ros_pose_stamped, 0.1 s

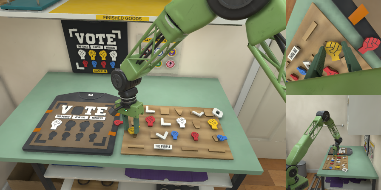R 823 18 23, -19 14 -97, 98 0 -19, 43. Base. Camera 487 472 648, 42 -67 -61, -84 -54 2
pose: {position: {x: 0.8230, y: 0.0180, z: 0.0232}, orientation: {x: -0.706, y: -0.698, z: 0.017, w: 0.120}}
gripper: {position: 0.0432}
base: {forward: 0.0000, left: 0.0000, turn_left: 0.000}

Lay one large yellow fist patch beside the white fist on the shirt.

pose: {position: {x: 0.8230, y: 0.0180, z: 0.0360}, orientation: {x: -0.706, y: -0.698, z: 0.017, w: 0.120}}
gripper: {position: 0.0424}
base: {forward: 0.0001, left: 0.0001, turn_left: 0.000}
